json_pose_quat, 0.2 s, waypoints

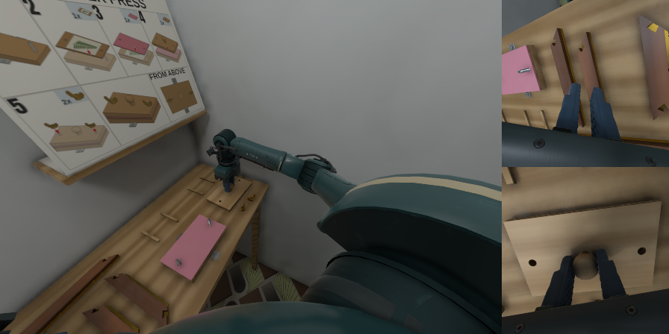R 537 -281 36, 0 1 -100, 48 -88 -1, 27. L 319 180 122, -1 -48 -88, 4 88 -48, 14. Base. Camera 98 -53 511, 63 -48 -61, -61 -79 0
{"right": {"position": [0.537, -0.281, 0.036], "rotation": [0.004, -0.968, -0.250, -0.001], "gripper": 0.027}, "left": {"position": [0.319, 0.180, 0.122], "rotation": [0.001, -0.020, -0.969, 0.245], "gripper": 0.014}, "base": [0.000, 0.000, 0.000]}

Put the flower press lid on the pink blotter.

{"right": {"position": [0.535, -0.278, 0.060], "gripper": 0.015}}
